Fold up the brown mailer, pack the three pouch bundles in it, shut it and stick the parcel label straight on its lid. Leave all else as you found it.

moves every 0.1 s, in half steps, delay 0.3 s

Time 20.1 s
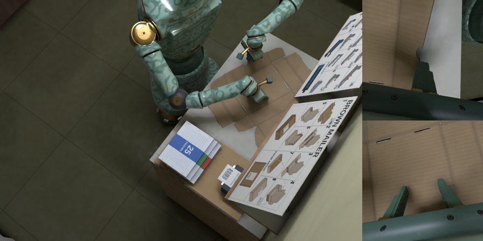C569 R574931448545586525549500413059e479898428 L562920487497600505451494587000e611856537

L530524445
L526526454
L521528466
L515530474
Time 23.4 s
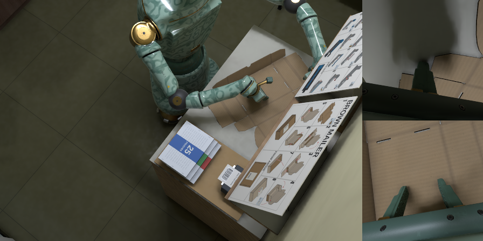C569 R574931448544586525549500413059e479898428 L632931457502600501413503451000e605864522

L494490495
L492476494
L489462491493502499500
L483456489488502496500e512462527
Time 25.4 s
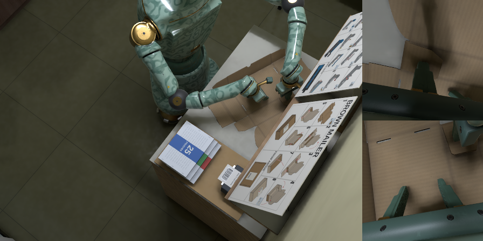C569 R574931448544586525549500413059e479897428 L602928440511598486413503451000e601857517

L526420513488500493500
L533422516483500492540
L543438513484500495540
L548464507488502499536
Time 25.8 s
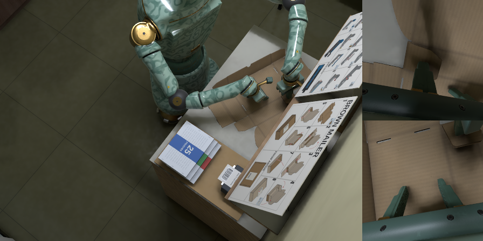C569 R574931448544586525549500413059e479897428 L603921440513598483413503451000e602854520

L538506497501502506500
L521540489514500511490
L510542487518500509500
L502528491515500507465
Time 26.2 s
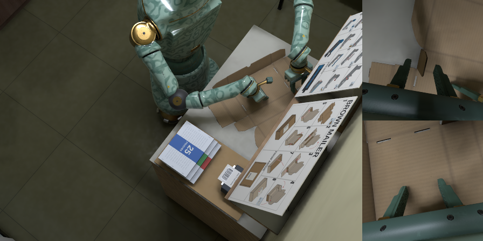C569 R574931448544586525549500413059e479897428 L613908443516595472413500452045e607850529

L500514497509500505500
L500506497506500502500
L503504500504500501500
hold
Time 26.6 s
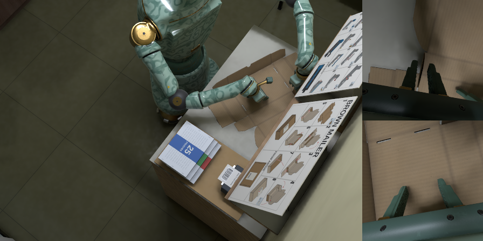C569 R574931448544586525549500413059e479897428 L614915441509598483412500452002e603854521

hold
L498500509503500500505
L494494521501500498500
L484490536497500498500e520476543
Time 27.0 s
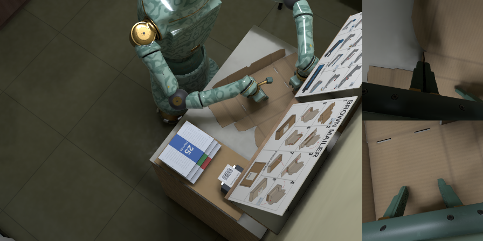C569 R574931448545586525549500413059e479898428 L614915441508598485412500452002e603854521

L476490550492500497500e526472561
L472498559489502494505
L469510562488502493500
L468524561489502491500
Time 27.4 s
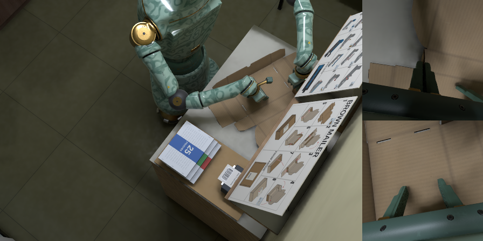C569 R573931448544586526549500413059e479897428 L612913445510598481413500451003e607850529

L470538558491502493500
L475548549491502493500
L479552540491502493500
L486554527494500495500
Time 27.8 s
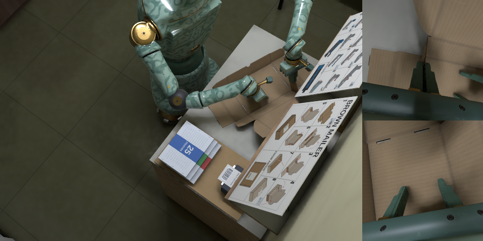C569 R573931448544586526549500413059e479897428 L605914457517594469413500451003e612850544

L491550518497502498500
L496542512498502499500
L498536506
L499534502
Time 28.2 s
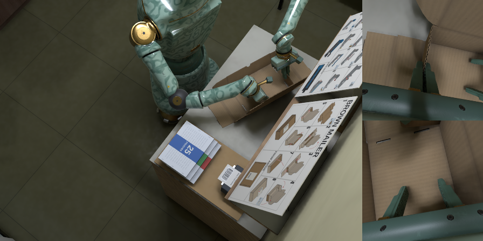C569 R573931448544586525549500413059e479898428 L601922464521590462413500451003e614854550

L499540502
L500532500
hold
hold
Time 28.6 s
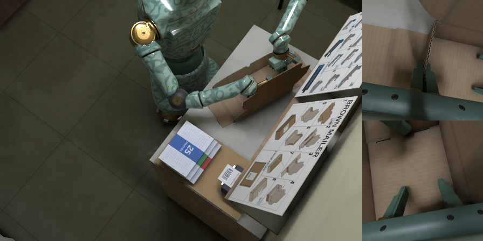C569 R573931448544586525549500413059e479898428 L601928466522589460412500452003e615858551

R483488509498500503482
R462452516499502504465
R448430515502510504500
R437436512506520512488
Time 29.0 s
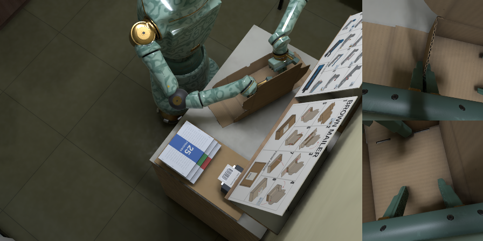C569 R573931449544586525549500413060e479898428 L600929466522589460412500452002e615858551

R426454511511538521500e465454467
R415466508515554530488e459450468
R410474508515560532500e456440468
R411476509515560532500
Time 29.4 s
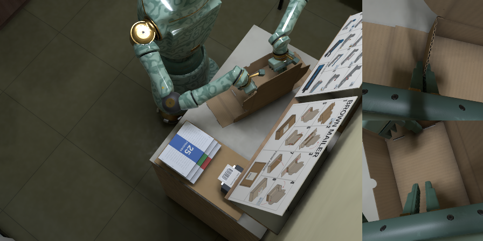C569 R558917452540589521534507406012e470888420 L600929466522589460412500452002e615858551

R421488517508562532500
R432500525500562533500
R435506531496562535500
R434506532496562535500
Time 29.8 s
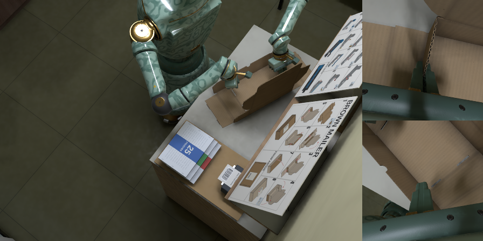C569 R540912455528595514486518403000e462875414 L600929466522589460412500452002e615858551

R435508531497562533500
R439516529497564530500e520446510
R452546516498564519500
R468570495501558508500
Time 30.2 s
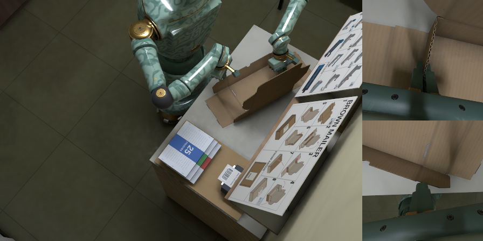C569 R527913462511599502445508417000e465862414 L600929466522589460412500452002e615858551

R492558461502536501500
R516530434
R540512422
R562504427e509520502
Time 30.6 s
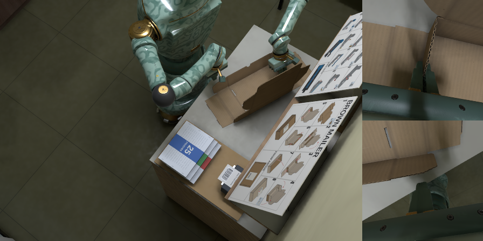C569 R518924461500600500414500450000e464860414 L600929466522589460412500452002e615858551

R584508451
R599508481
R595508518
R584508545
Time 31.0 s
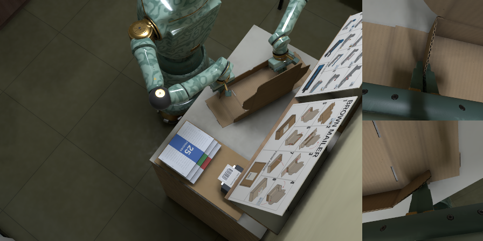C569 R530925447500600500413500451000e466863415 L601929466522589461413500451003e615858551

R562510561 L496522499503502502500
R535510566
R517508554
R508508539
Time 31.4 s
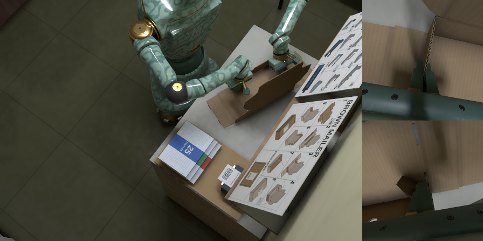C569 R547925454500600500413500450000e483863422 L601929466522589460413500451003e615858551

R502510527
R500502503
R494496452
R487492406502500497500e444514464
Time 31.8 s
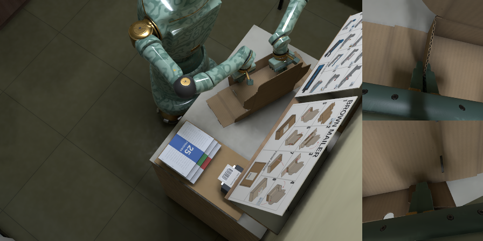C569 R549926463500600500413500450000e487862426 L601929466522589460413500451003e615858551

R474494396504500485500e414526451
R463498408504498472500e388536448
R458496417506498467500
R460496418506498464500
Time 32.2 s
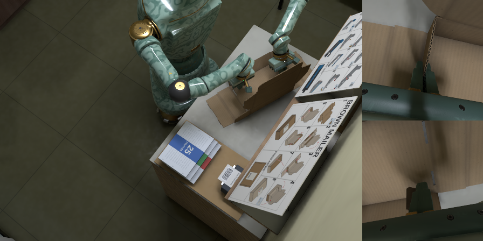C569 R545925447505600501413505450000e476865419 L601929466522589460413500451003e615858551

R467500413502496461500
R473500411500494462500
R479500410500494462500
R486500408500494462500
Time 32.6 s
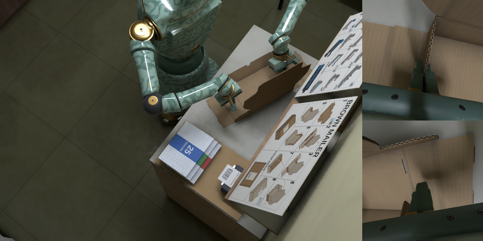C569 R537924431528596505418527449000e455872412 L601929466522589460413500451003e615858551

R513500411498496476500
R544502425499500492500
R566502465
R564500512
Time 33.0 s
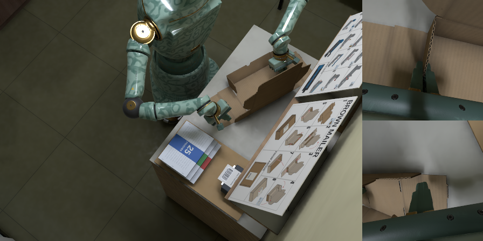C569 R534924409554584506431548446000e433882413 L601929466522589461413500451003e615858551

R526500561495502503500
R486502596491502508500
R484504602488504516500
R507504595486508525500
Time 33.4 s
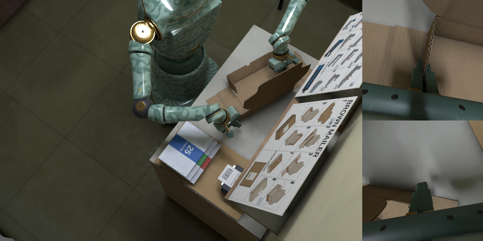C569 R544924410554584504431547446000e443883413 L601929466522589460413500451003e615858551

R538502581485510529500
R560502562487508526500
R576502539488506521500
R585500515492504517500
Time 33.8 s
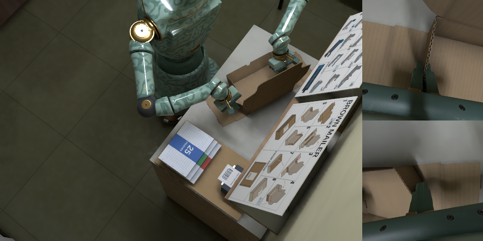C569 R544924429543590494423533445000e448879412 L601929466522589461413500451003e615858550

R580500492495502509500
R566500478
R536500480
R513500490
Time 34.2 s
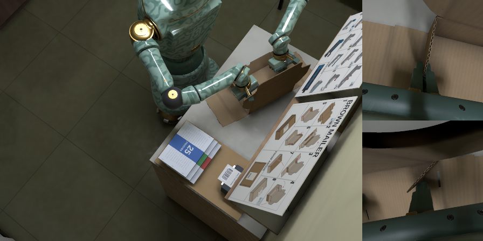C569 R561924435529595485417517447000e474872418 L601929466522589460413500451002e615858550

hold
hold
R470500509493502499500
R438496520484504500500
R420486508471506498500
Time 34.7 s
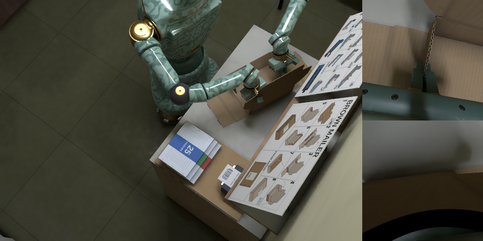C569 R567924433528595485417516447000e482872422 L601929466522589461413500451003e615858550

R417474493457508497530
R433458498454510494500
R457452512456510491540
R476482517469506491530
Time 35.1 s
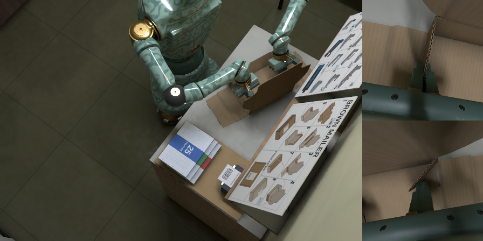C569 R554921435529590468415509448000e474865418 L601929466522589461413500451003e615858550

R485520516482502494500
R491546511
R495556509499500502495
R500550503
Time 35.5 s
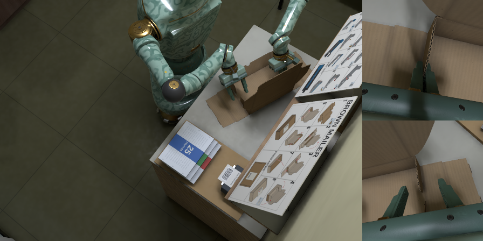C569 R545915438533576443413501451060e477858420 L601929466522589461413500451003e615858550

R508540496500500500495
R515530484
R519530479502500501490
R521532473
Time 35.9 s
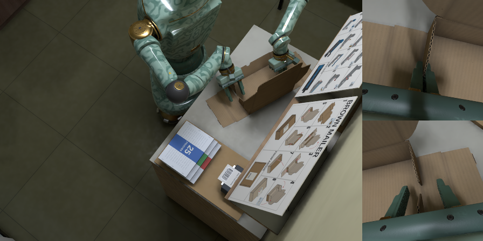C569 R544926440533574442413500451051e480864421 L601929466522589461413500451003e615858550

R520532475497500500485
R515526484
R508520493494498498475
hold
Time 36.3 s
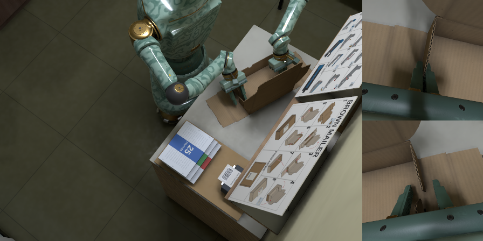C569 R548928436532576443413500451041e479867420 L601929466522589461413500451003e615858550

R502520497
hold
R502520497497500498500
hold
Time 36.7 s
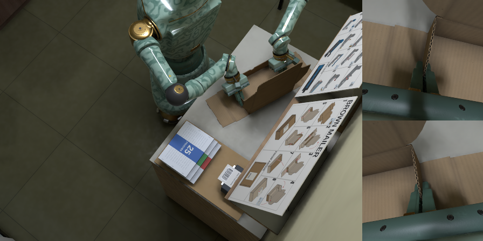C569 R550930434532576443413500451003e479868420 L601929466522589461413500451003e615858550

hold
L505492504509500505537
L509458507518498509500
R502520497 L506418518527498514500
L496402535535500520471
L486428557534500521500
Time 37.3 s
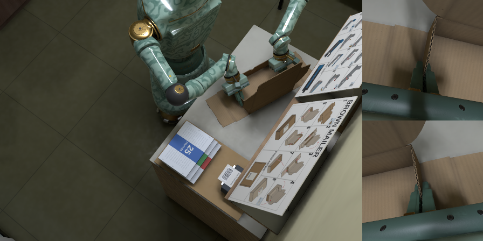C569 R550930434532575443413500451003e479869420 L601929466521591463413500451011e615857550

Re502514501 L478466577529500518462e495464529
L477490588523500513500
L478500590518500509500
L481508589515500507500
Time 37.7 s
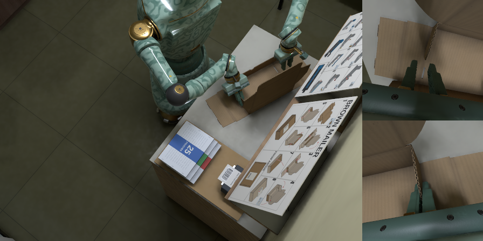C569 R550930434532575443413500451003e479868420 L600911474509598484413500451010e613845551

L487518581511500506500
L500544558
L512566530
L525556497
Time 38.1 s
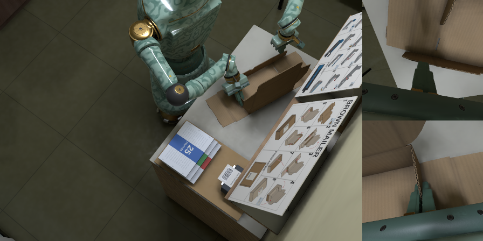C569 R550930434532575443413500451003e479869420 L595911496501600498413500451000e613845567

L536530467
L536512437
L527504414
L501502404
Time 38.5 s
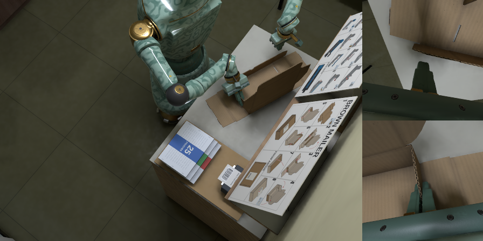C569 R550930434532575443413500451003e479869420 L599922499500600500413500451000e615850566

L472500409
L441500429e480486418
L423500455e480482438
L422500482e484482462
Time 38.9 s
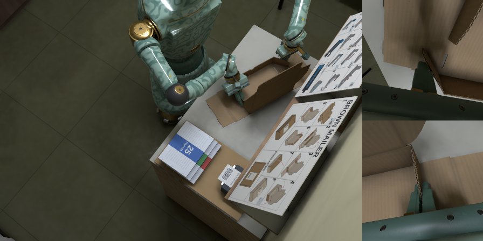C569 R550930434532575443413500451003e479869420 L601923482500600500413500451000e613849547

L434502504
L450502515
L470502515
L484502510
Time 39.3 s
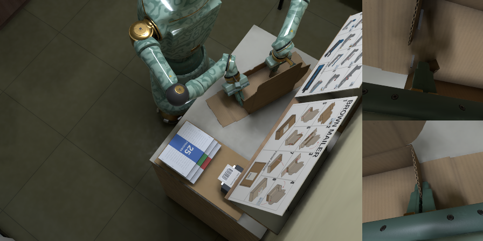C569 R550930434532575443413500451003e479869420 L587922474501600500413500451000e610846538

L502502501
L546498483
L589496471
L601496490498500506500
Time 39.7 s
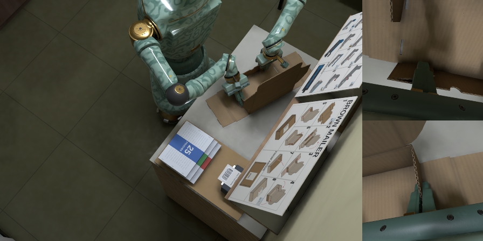C569 R550930434532575443413500451003e479869420 L579922477501600499413500451000e609844538

L598496518495500509500
L597494532494500511500
L594496533493500512500
R502520497498500496500 L592500531493500512500
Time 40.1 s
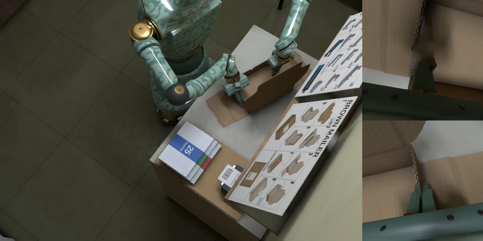C569 R550930434533575443413500451003e479869420 L597921474497600498413497451000e612849545

R502520497499500494500 L594504533494500511500
R502518497501500493500 L593510534494500511500
R502518497501500493500 L587518532494500511500
L557536522
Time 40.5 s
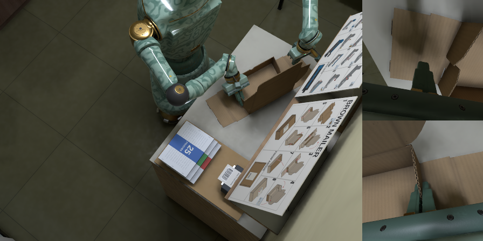C569 R550930434533575443413501451003e478869420 L617920482488599493414486451000e615855557

L521550509
L504538501
hold
hold
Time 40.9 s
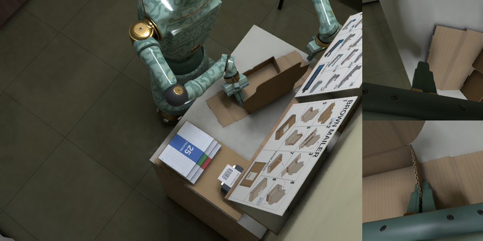C569 R550930434534575444413503451003e478869420 L632925488482598490415479452000e616859559

hold
hold
hold
L502502497
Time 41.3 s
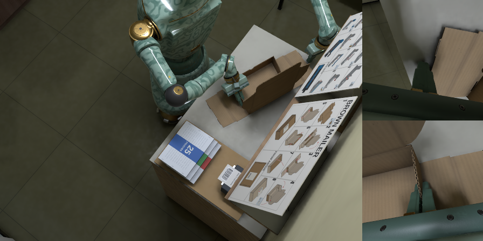C569 R550930434534575444413503451003e478869420 L632929488482598490415480452000e616861559

hold
L501502498499500502500
L501502498
L501502498500500500500
hold
L494504498
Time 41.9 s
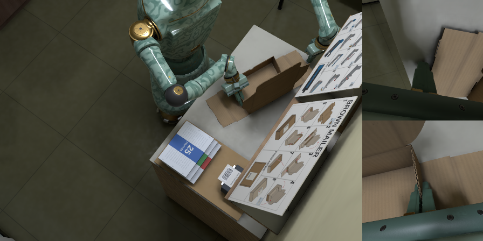C569 R550930434534575444413503451003e478869420 L632929488482598490415479452000e616861559

L484506495e500492500
L481496492498498503500
L485472490497498508500
L481452488495500513500
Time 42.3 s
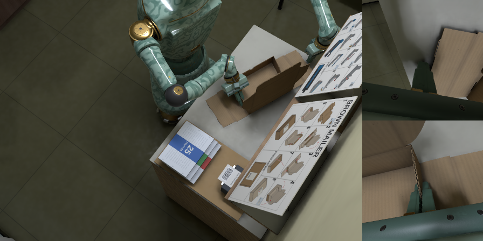C569 R550930434534575444413503451003e478869420 L631930488482598490415479452000e616861559

L468442480491502518500
L452458470488500519500
L442488464489500517500
L449526468495500513500
